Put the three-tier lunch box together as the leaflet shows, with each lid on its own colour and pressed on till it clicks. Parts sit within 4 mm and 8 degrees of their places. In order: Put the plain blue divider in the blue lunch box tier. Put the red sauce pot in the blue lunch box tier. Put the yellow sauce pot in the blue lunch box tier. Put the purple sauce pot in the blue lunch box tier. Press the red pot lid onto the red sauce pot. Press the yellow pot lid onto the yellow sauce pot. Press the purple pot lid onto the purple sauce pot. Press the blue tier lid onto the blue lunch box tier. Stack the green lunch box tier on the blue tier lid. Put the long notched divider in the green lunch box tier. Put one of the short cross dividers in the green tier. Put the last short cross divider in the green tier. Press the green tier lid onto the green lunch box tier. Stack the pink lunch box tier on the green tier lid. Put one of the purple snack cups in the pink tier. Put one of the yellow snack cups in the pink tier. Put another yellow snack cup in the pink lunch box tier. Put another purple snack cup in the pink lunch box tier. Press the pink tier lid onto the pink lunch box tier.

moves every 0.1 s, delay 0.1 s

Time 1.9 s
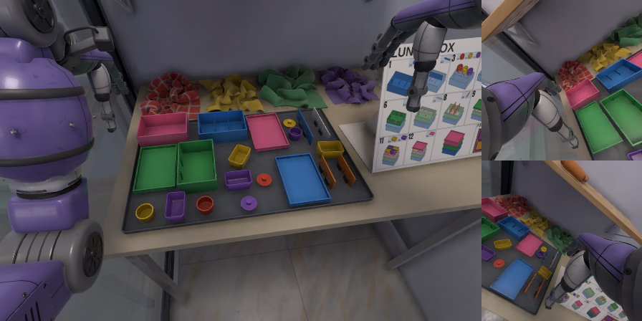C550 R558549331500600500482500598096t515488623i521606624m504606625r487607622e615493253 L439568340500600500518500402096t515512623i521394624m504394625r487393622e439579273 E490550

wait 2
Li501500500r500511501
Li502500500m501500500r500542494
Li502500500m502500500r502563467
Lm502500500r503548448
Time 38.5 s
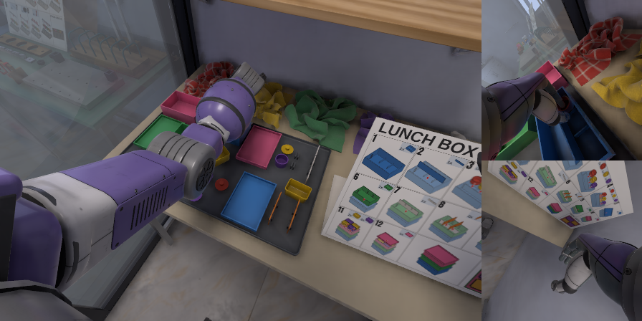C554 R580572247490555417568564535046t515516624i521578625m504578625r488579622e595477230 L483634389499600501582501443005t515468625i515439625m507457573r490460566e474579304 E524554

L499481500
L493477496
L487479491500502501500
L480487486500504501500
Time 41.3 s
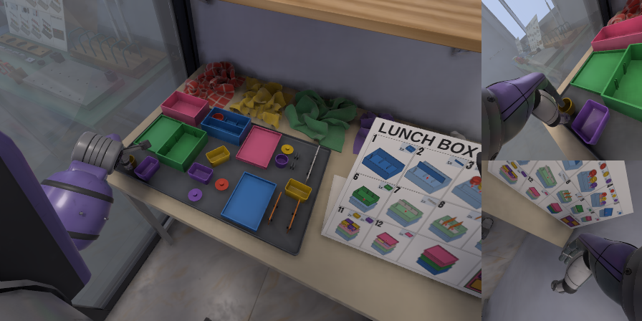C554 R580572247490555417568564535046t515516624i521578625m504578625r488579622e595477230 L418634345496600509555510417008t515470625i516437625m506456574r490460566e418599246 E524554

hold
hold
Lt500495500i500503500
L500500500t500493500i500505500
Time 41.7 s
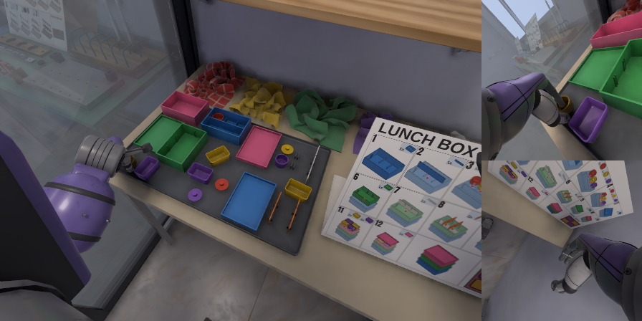C554 R580572247490555417568564535046t515516624i521578625m504578625r488579622e595477230 L418635345496600509555510417007t515469625i516438625m506456574r490460566e419599246 E524554

Lt500493500i500505500
Lt500494500i500505500
Lt500494500i501505500
Lt500495500i501506500
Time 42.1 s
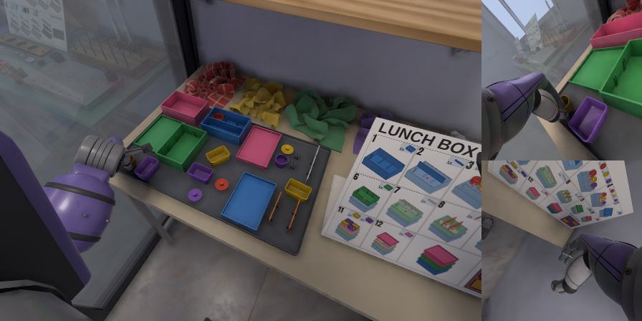C554 R580572247490555417568564535046t515516624i521578625m504578625r488579622e595477230 L418635345496600509555510417000t515460625i516444626m506456574r490460566e419599246 E524554

Lt500497499i500504500
Lt501493497i501506497m500500499r500500499
Lt501488495i502511495m501500497r500500497
Lt501485494i502512494
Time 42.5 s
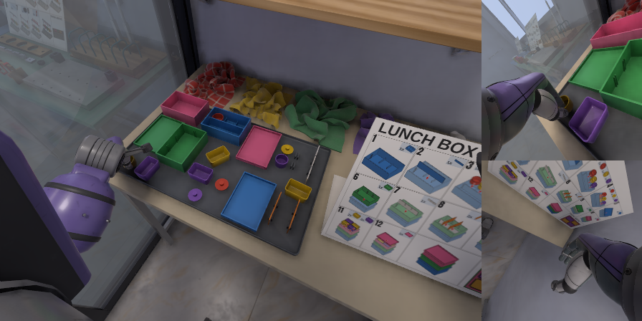C554 R580572247490555417568564535046t515516624i521578625m504578625r488579622e595477230 L418635345496600509555510417000t515459624i516446626m506456573r490460565e419599246 E524554

Lt501487495m500500497r500500497
L500498500i502513495m500500497r500500497
L500489500t502488496m500500497
L502480501m500500497r500500497
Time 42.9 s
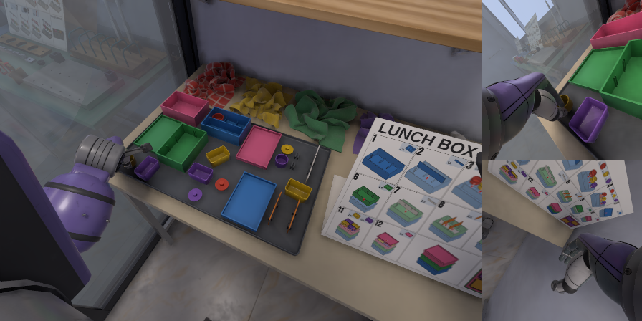C554 R580572247490555417568564535046t515516624i521578625m504578625r488579622e595477230 L418633345496600509555510417000t515458624i516446625m506456569r490460561e418599247 E524554

L509477505500499500500
L518480510500497500500m500500497r500499497
L526485514500496500500
L531489517500496500500m500500497r500499498
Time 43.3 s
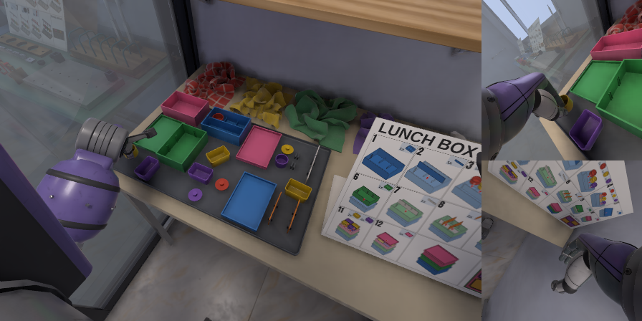C554 R580572247490555417568564535046t515516624i521578625m504578625r488579622e595477230 L426625349495599509558510419000t515458624i516446625m506456566r490459557e422601254 E524554

L537491520500495501500
L544491524500494501500e531504538
L548493526500493500500m500499498r500498499e536501539
L548494526500493500500e539498537
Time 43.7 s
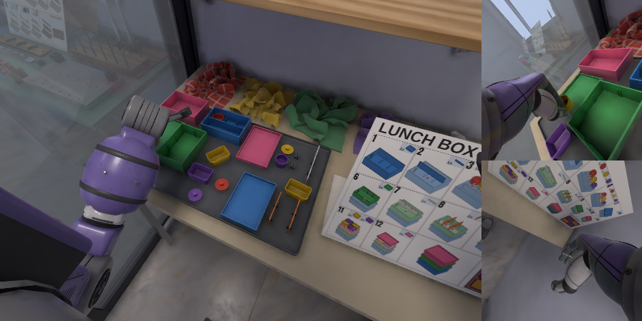C554 R580572247490555417568564535046t515516624i521578625m504578625r488579622e595477230 L444621358494599508565510425000t515458624i516446625m506455564r490458556e436602270 E524554

L548494526500493500500e541494535
L547495525501493500500
L547496525501494500500
L548497525500494500500
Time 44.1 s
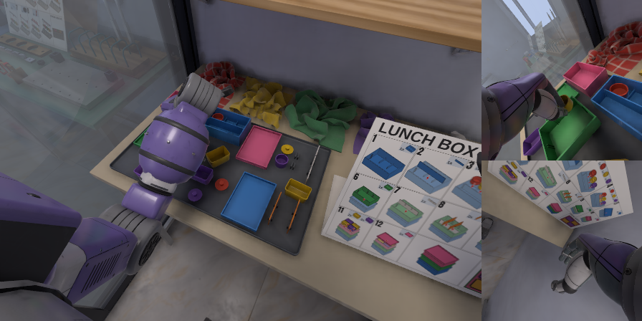C554 R580572247490555417568564535046t515516624i521578625m504578625r488579622e595477230 L465619369493599508572511432000t515458624i516446625m507455563r490456556e455598284 E524554

L546497525500493500500
L546498524501493500500
L542501522501494500500
L535504519501495500500
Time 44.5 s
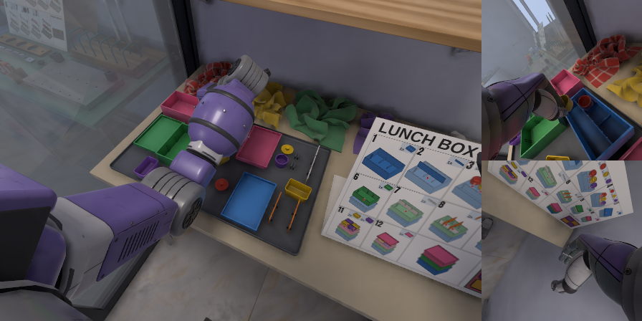C554 R580572247490555417568564535046t515516624i521578625m504578625r488579622e595477230 L485618380491599507579512440000t515458624i516446625m507455563r490456556e473587296 E524554

L526508514501497500500
L518510509500498500500
L509507505
hold
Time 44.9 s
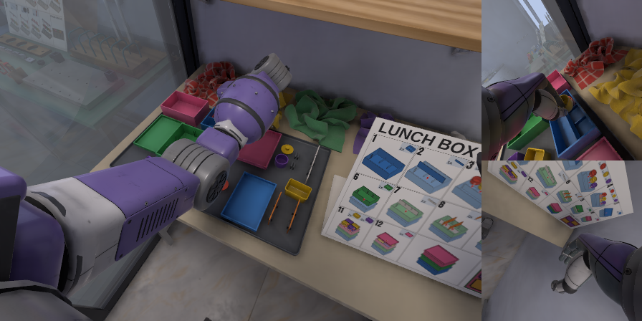C554 R580572247490555417568564535046t515516624i521578625m504578625r488579622e595477230 L494622384490599507581512443000t515458624i516446625m507455563r490456556e480579301 E524554

L500501500
hold
hold
L500501499497500500500
L500502498494499500500
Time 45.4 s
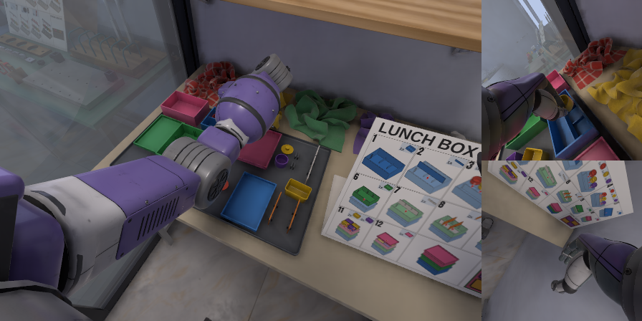C554 R580572247490555417568564535046t515516624i521578625m504578625r488579622e595477230 L494622384491599506581511443000t515458624i516446625m507455563r490456556e480579301 E524554

L501503499494499498500
L500506500495500495500
L499508501496500494500
L498510502497500493500
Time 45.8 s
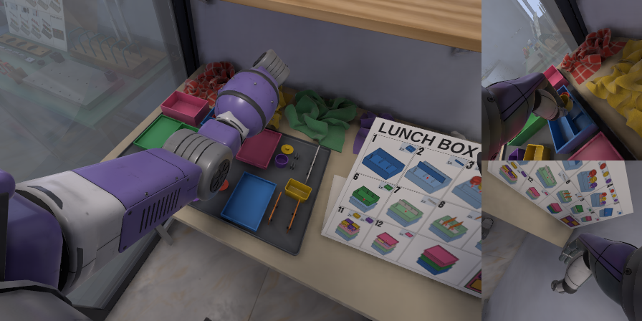C554 R580572247490555417568564535046t515516624i521578625m504578625r488579622e595477230 L494625384497600497582501443000t515458624i516446625m507455563r490456556e481576303 E524554

L498511502498500494500t503488496
L498512501498500495500
L498510501498500496500
L498509501
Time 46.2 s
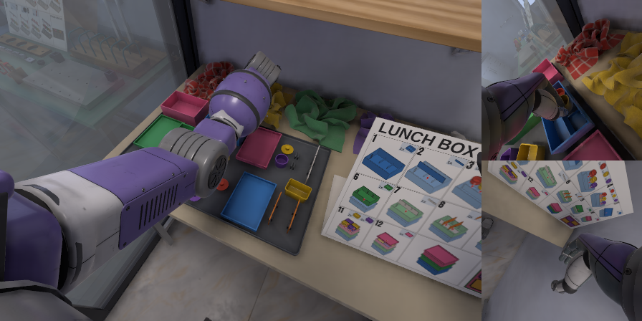C554 R580572247490555417568564535046t515516624i521578625m504578625r488579622e595477230 L493629384504600494582493443000t515458624i516446625m507455563r490456556e479576304 E524554

L498506501
L498502501
L499501500501500502500
L501502499502500504500
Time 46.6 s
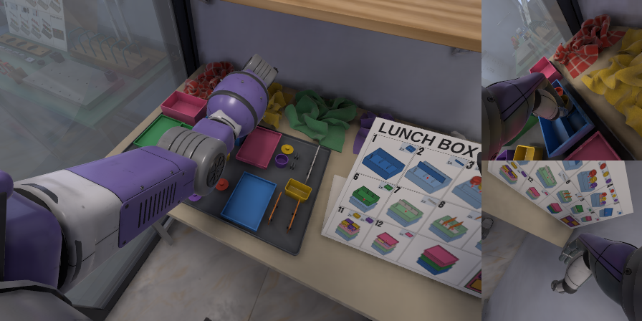C554 R580572247490555417568564535046t515516624i521578625m504578625r488579622e595477230 L493631385504600495582494443000t515458624i516446625m507455563r490456556e479576304 E524554

L502503499502500504500
L502503499502500505500
L503504499502500505500
L503504499503500505500
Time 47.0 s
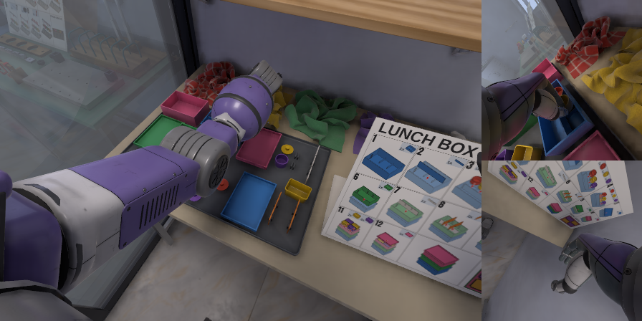C554 R580572247490555417568564535046t515516624i521578625m504578625r488579622e595477230 L493633384496600498582502443000t515458624i516446625m507455563r490456556e481575304 E524554

L502504499503500505500
L502504499502500504500
hold
hold
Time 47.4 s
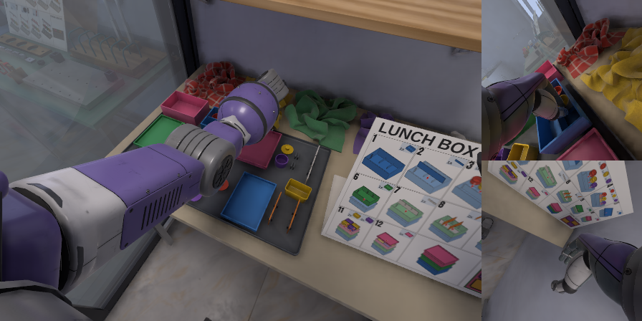C554 R580572247490555417568564535046t515516624i521578625m504578625r488579622e595477230 L494634384491600501582508443000t515458624i516446625m507455563r490456556e482575304 E524554

hold
Lt501494498i501507498
Lt499500500i500501500
Lt500501500i500499500
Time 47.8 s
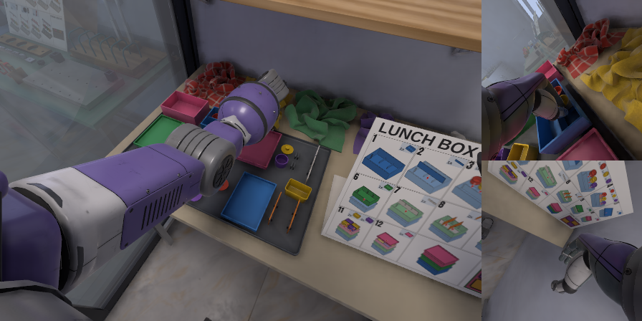C554 R580572247490555417568564535046t515516624i521578625m504578625r488579622e595477230 L494634384491600501582508443000t515459625i516445626m507455562r490456556e482575304 E524554

Lt500502500i500499500
Lt501502500i500498500
Lt501502500i500497500
Lt500506500i499494500m500501504r500502504
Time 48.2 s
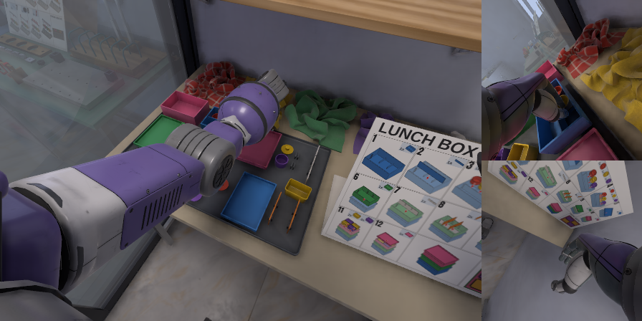C554 R580572247490555417568564535046t515516624i521578625m504578625r488579622e595477230 L494634384491600501582508443000t515461625i516443626m507455562r490456556e482575304 E524554

Li499496500r500503506
Lm500501508r500503507
Lt500502500m500500505r500501505
Lm500499504r500500504
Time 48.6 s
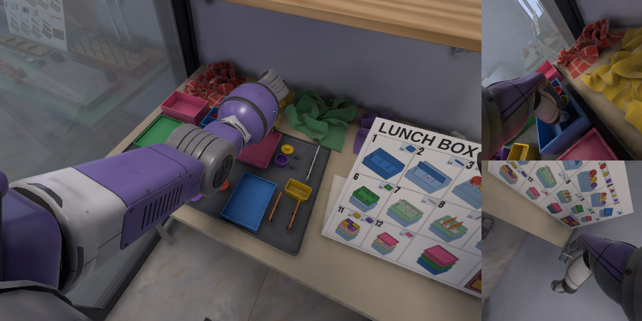C554 R580572247490555417568564535046t515516624i521578625m504578625r488579622e595477230 L494634384491600501582508443004t515467625i515439626m507456570r490460563e482575304 E524554

Lm500500502
Lm500500502
Lr500500501
Lm500500502
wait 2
L500490500e495502500
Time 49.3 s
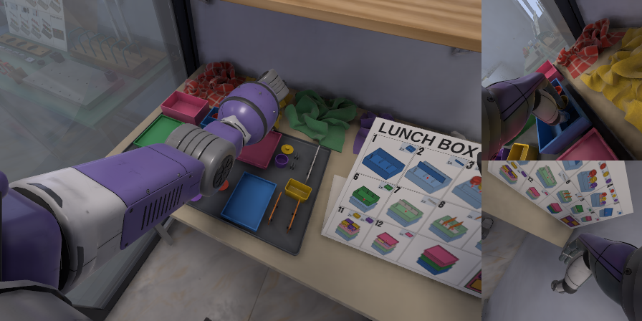C554 R580572247490555417568564535046t515516624i521578625m504578625r488579622e595477230 L494634384491600501582508443005t515467625i515439626m507456574r490460566e482575304 E524554

L501480499500501500500
L506478495500504500500
L511480490500507500500t500502500i500499500
L518486483500512500500t500503500i500498500
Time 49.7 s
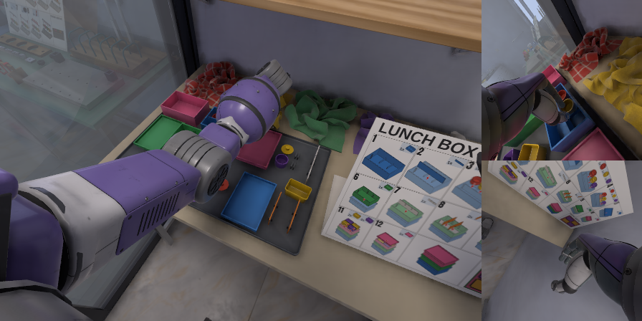C554 R580572247490555417568564535046t515516624i521578625m504578625r488579622e595477230 L496625382491600502578508438005t515467625i515439626m507456574r490460566e480579301 E524554

L524493478501515500500e490522483
L527498475501517500500e488521483
L528501474501518499500
L528502474500519499500
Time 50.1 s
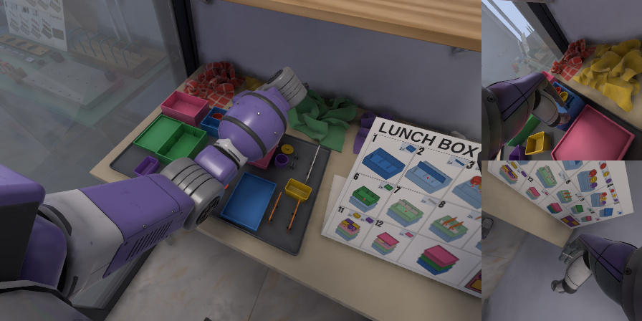C554 R580572247490555417568564535046t515516624i521578625m504578625r488579622e595477230 L508623371493600506561509421008t515470625i515437626m507456574r490460566e476588292 E524554

L527503475500518499500
L527504475501518499500
L527504476501518499500e491510488
L526506477501517499500e485506497
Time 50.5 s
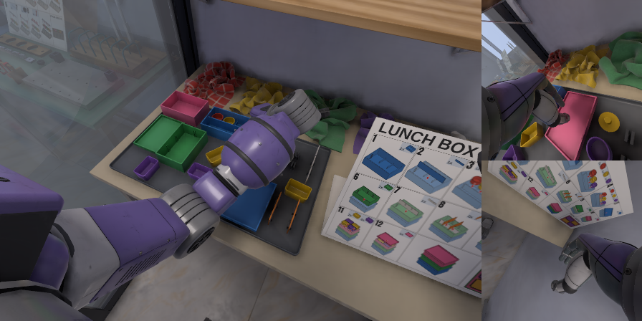C554 R580572247490555417568564535046t515516624i521578625m504578625r488579622e595477230 L520624360496600509536510407008t515470625i515437626m507456574r490460566e474594285 E524554

L524508478500516499500e483503502
L518511483500512499500e489503500
L512512489500508499500e495503497
L506509494499504499500
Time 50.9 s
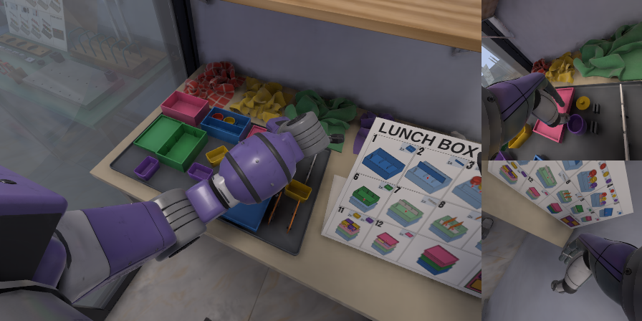C554 R580572247490555417568564535046t515516624i521578625m504578625r488579622e595477230 L528629352498599510518510402008t515470625i515437626m507456574r490460566e469596285 E524554

hold
hold
hold
hold
L500505502
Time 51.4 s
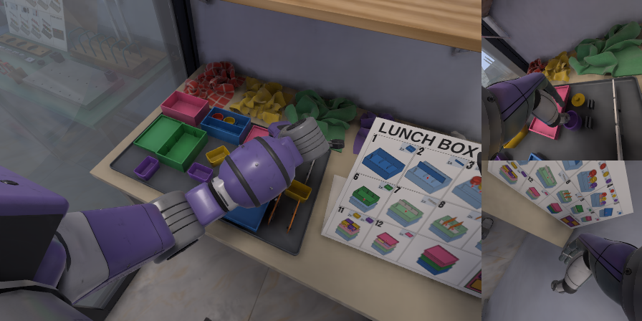C554 R580572247490555417568564535046t515516624i521578625m504578625r488579622e595477230 L529630352499600509517509402008t515470625i515437626m507456574r490460566e469596285 E524554

L500510503
L500511502
L500511501
L500507500
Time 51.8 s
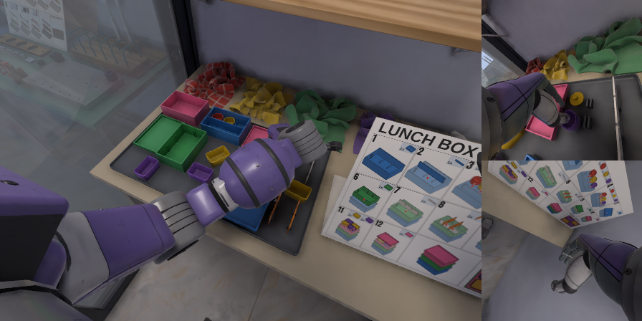C554 R580572247490555417568564535046t515516624i521578625m504578625r488579622e595477230 L529634353499600509517509402008t515470625i515437626m507456574r490460566e469596284 E524554

hold
hold
Lt500496500i500504500
Lt500494500i500506500
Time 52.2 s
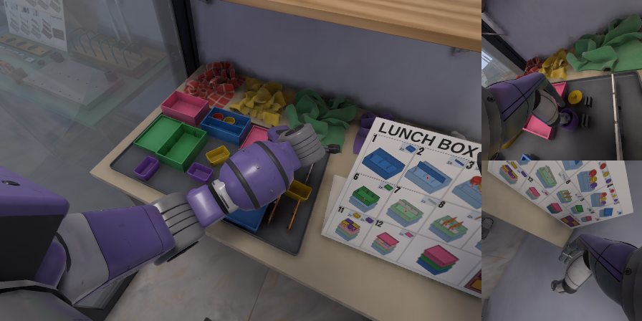C554 R580572247490555417568564535046t515516624i521578625m504578625r488579622e595477230 L529635353499600509517509402007t515469625i515438626m507456574r490460566e469596284 E524554

Lt500494500i501507500
Lt500494500i501507500
Lt500495500i501507500
Lt500494500
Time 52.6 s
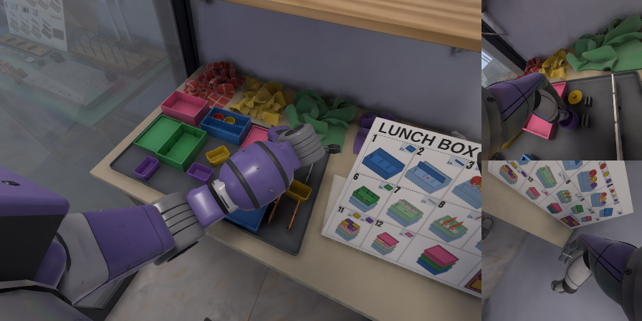C554 R580572247490555417568564535046t515516624i521578625m504578625r488579622e595477230 L529635353499600509517509402000t515462625i516446626m507456574r490460566e469596284 E524554

Lt500497499i500505499
Lt501492496i501508497m500501499r500500498
Lt501487495i502513495m500500497r500500497
Lt502486495i503514495m500500497r500500497
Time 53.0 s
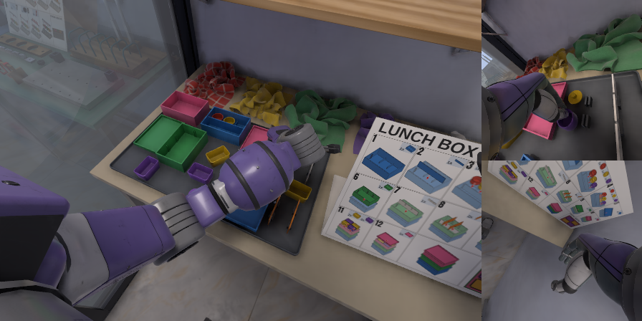C554 R580572247490555417568564535046t515516624i521578625m504578625r488579622e595477230 L529635353499600509517509402000t515461624i517448626m507456573r490460564e469596284 E524554

Lm500500497r500500497
L500499500m500500497r500500497
L500490500m500500497r500500497e496497507
L499481501501499500500e494494513
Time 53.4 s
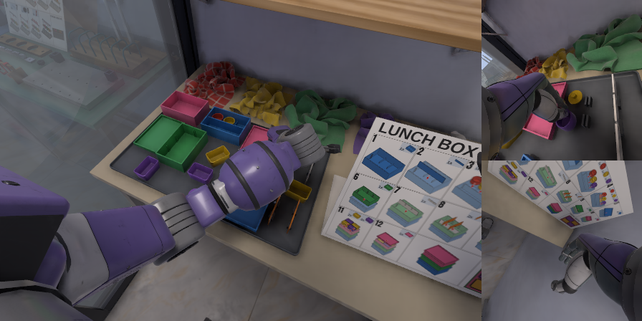C554 R580572247490555417568564535046t515516624i521578625m504578625r488579622e595477230 L529633353499600509517509402000t515460624i519449626m507456569r490460560e468596285 E524554

L493479507500495500500m500500497r500499497e497493513
L487481513499491500500
L482483520499487500500t503487495m500500497r500499498
L477487523500484500500
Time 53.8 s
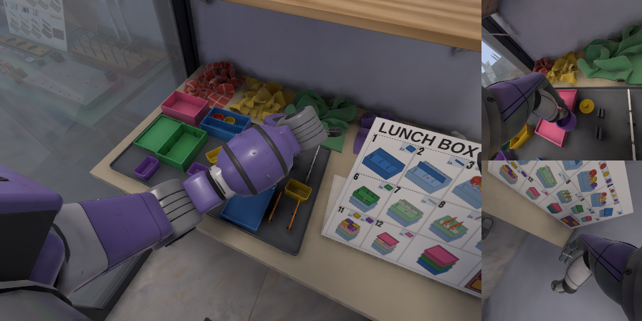C554 R580572247490555417568564535046t515516624i521578625m504578625r488579622e595477230 L523625358498600509530509405000t515460624i519449626m507456565r490459557e468592290 E524554

L476490524500483500500t504487495m500499498r500499499
L475492525500483500500
L475493525499483500500
L475493525500483500500
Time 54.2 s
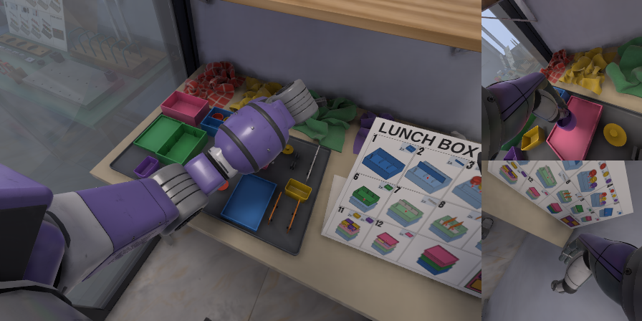C554 R580572247490555417568564535046t515516624i521578625m504578625r488579622e595477230 L512621369497600507553508416000t516460624i519449626m507455563r490458557e471588296 E524554

L474494526500482500500
L475496525500482500500
L476498524500484500500
L477500522500485500500
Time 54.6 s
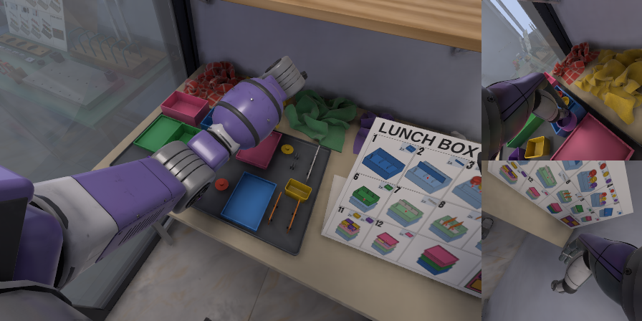C554 R580572247490555417568564535046t515516624i521578625m504578625r488579622e595477230 L501619380495600506574507433000t516460624i519449626m507455563r490458556e474581302 E524554

L483504517500488500500
L490507511500492500500t504487496m500500499r500499499
L495505505
hold
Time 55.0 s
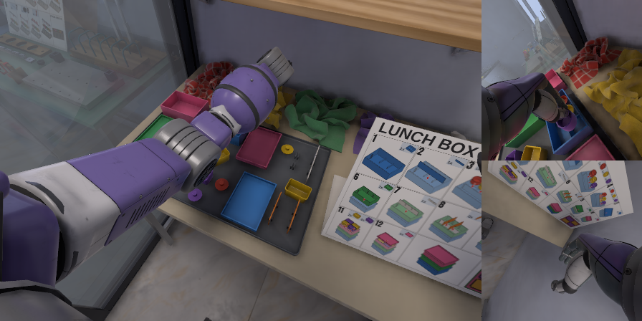C554 R580572247490555417568564535046t515516624i521578625m504578625r488579622e595477230 L496621386495600504582507443000t516461624i519449626m507455563r490457556e476575306 E524554

hold
hold
L501502500501500502500t505487495
L502504501501500503500
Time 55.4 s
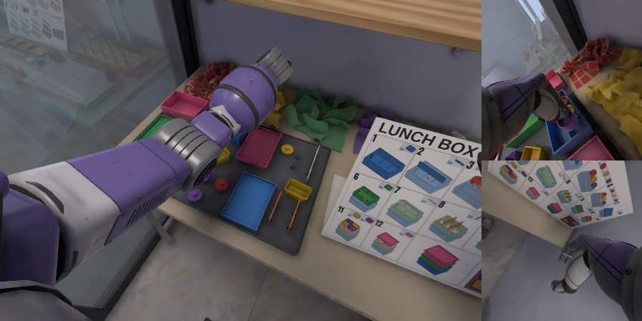C554 R580572247490555417568564535046t515516624i521578625m504578625r488579622e595477230 L496622386494600505582508443000t516461624i519449626m507455563r490457556e476575306 E524554

L503506501501500503500
L502508500
L501511500501500502500
L502513501502500503500
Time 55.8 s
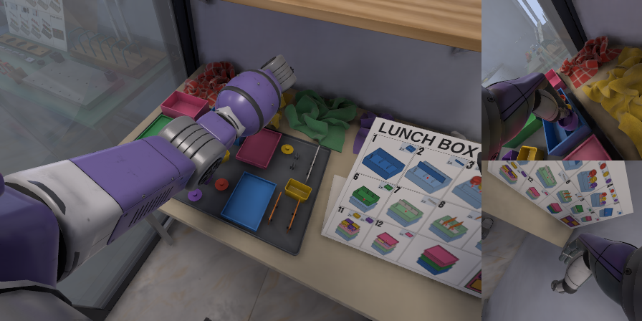C554 R580572247490555417568564535046t515516624i521578625m504578625r488579622e595477230 L496625386490599506581512443000t517461624i519449626m507455563r490457556e479574306 E524554

L503513500503500506500
L504511498503500507500
L504508498503500507500
L503505499503500507500
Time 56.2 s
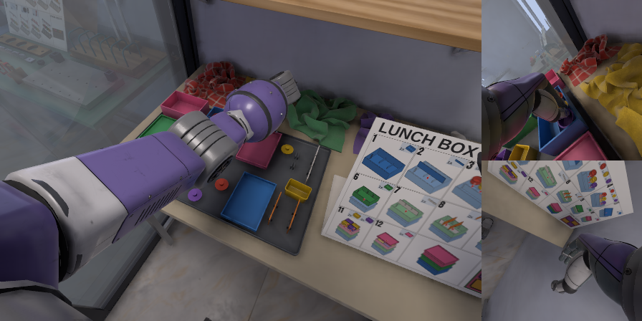C554 R580572247490555417568564535046t515516624i521578625m504578625r488579622e595477230 L498630386480597511580522444000t517461624i519449626m507455563r490457556e485570306 E524554

L501504499502500504500
L500504500502500502500
L500503500
L501501500500500500500
